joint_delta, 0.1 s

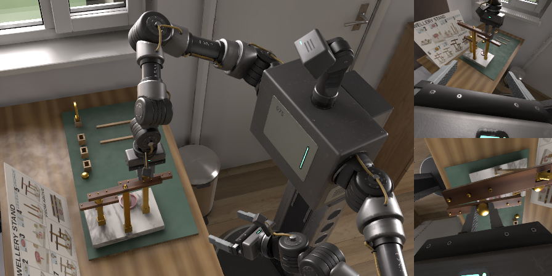R joints 117 22 -120 108 -64 18 -87, 507 -178 244, 0 0 -100, 99 -16 0, 25. L joints 87 67 -78 144 -34 -4 -89, 416 141 357, 33 -83 -46, -94 -30 -13, 110. Torso joints 797. Base. Camera 886 645 1503, -38 -53 -76, -87 49 9

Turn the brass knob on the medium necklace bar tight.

R489504518499482494762490 L499501500500501500499500 B500500500
